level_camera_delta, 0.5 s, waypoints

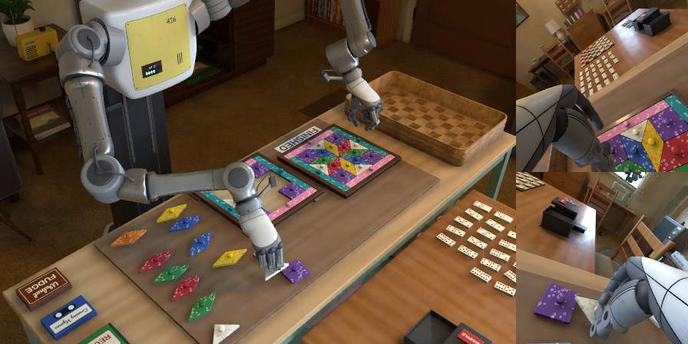R 32 1028 993, 10 99 -1, 42 -5 -91, 0, tips 18 40 122, 19 62 123, 7 47 75, -11 45 66. L 316 950 1495, 0 100 0, -76 0 65, 11, tips 17 -32 122, 18 -70 124, 7 -47 80, -11 -44 71. Base. Camera 1092, 0 60 80, 100 0 0

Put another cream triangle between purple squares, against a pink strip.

R514497706500501496500t500503499i500497499m500500500r500500500 L500500500500500500501t500500500i500500500m500500500r500500500 B500500500
